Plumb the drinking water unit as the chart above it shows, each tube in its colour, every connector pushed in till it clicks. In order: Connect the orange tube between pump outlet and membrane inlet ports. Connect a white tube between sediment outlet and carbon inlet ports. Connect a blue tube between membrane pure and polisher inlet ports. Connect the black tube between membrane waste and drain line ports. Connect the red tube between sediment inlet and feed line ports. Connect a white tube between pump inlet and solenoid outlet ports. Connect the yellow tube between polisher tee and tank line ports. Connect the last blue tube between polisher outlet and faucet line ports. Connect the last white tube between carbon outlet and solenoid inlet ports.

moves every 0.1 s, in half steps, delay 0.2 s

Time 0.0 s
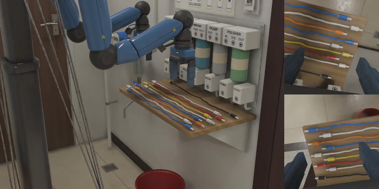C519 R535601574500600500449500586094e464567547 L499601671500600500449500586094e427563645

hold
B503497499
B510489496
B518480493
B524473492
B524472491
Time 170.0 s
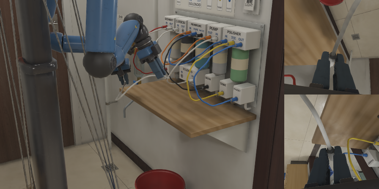C519 R516596584547588493543484589013e464564513 L478629660521588543402518513013e388562628

R494450588502468494500 L544498477504536493500
R496448590501466496500 L550498478504536495500
R499448593501466496500 L555498482504536495500
R501450594501466496500 L561498484504536493500
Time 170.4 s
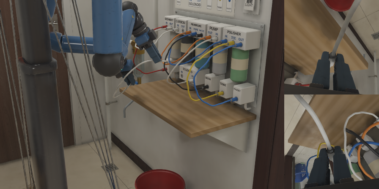C519 R514585602551586507519481596013e470567525 L487628655537585538411521539013e387561629

R506454597501466496500 L568496488504534493500
R512458601501468496500 L570496494502534494500
R519464603499468498500 L574494502499534496500
R526470603495466496500 L575492508499532498500
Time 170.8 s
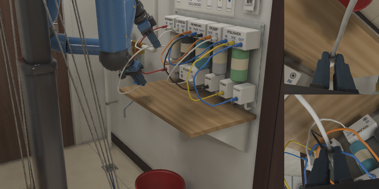C519 R515575621550585519496481598013e473567543 L499628652548582530423523560013e393563629

R532478600494468498500 L576490517498530499500
R539484598494470500500 L576488525498528501500
R543492591492474500500 L574488531497524503500
R546496581492478498500 L570490532497520503500
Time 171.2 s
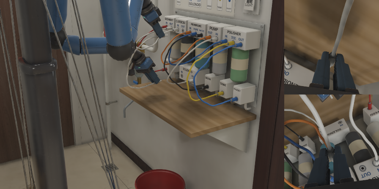C519 R521569646545585528469485594013e478563562 L517626655556582515442525578013e406566628

R545498564496482499500 L560492531499516504500
R541500549498488499500 L548492528499510504500
R533502530498494499500 L536494520
R524500517 L525496513500502500500
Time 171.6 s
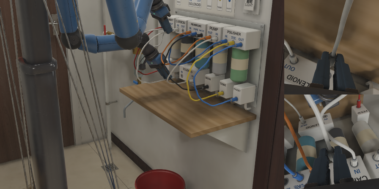C519 R531568663541586531455490589013e485557577 L532625662555583505453526585013e423567632

R512498508 L513498506
hold
R498500499 L498498499499500502500
hold
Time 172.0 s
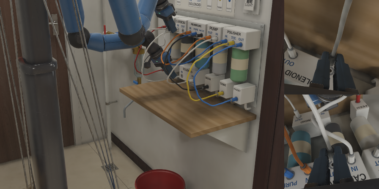C519 R536568666541586531453491588013e488554581 L537624664555583504455526585013e430567634

hold
hold
hold
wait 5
R511500499 L506500508
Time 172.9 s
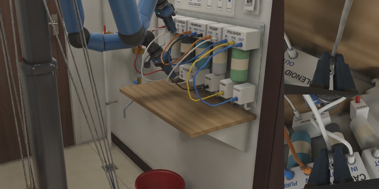C519 R536568666541586531453491588013e488554581 L537624664555583504454526585013e430567634

R521502500499500502500 L512502516
R516502500 L517500515
L520500512
L522500512500500500500
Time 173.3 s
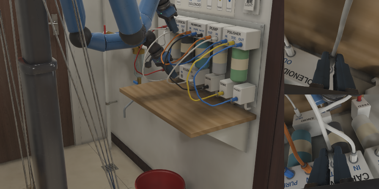C519 R538568666540587530453491588013e489554582 L538624666555583504454526585013e431566635

L522498512502500499500
L523496513
L533494517501500496500
L542492522502498494500
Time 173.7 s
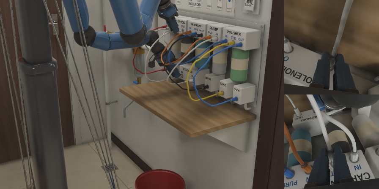C519 R538568666540586530453491588013e489553582 L542625668554584504455525585013e436566637

L545490525504498493500
L547488525
R510506507 L540488521
R520506512 L523492513504496493500
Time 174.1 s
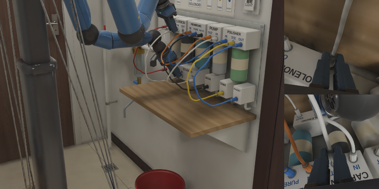C519 R537567665540586531453491588013e489553582 L544625669553585503455525586013e440565639

R525506513 L503494503502498494500
R527504514500500500500 L502496501501500496500
R523500513501498498500
R523498513501500496500 L506498502
